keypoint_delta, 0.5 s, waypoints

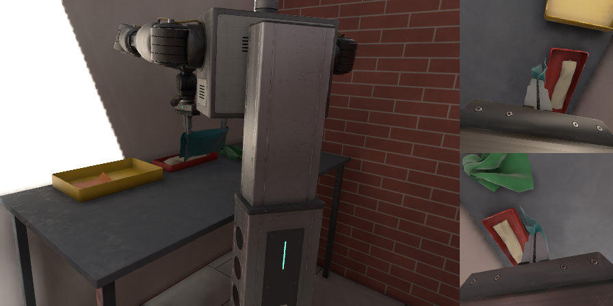R -20 260 1525, -2 100 -3, 73 -1 -69, 2. L -170 261 1366, 4 100 2, -73 1 69, 2. Base. Camera 448, 1 25 97, 100 -4 0

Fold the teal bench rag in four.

R504498499503500499496500505 L504498499502500497496501503 B499500498
